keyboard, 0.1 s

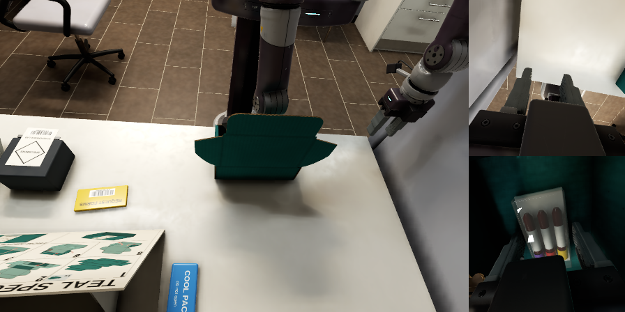R 118 590 397, 0 100 -1, 4 -1 -100, 72. L 447 463 425, 1 100 -1, -100 1 -4, 44. Base. Camera 607, 8 83 56, 99 -10 0

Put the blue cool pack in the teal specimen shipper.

R> r21 w1
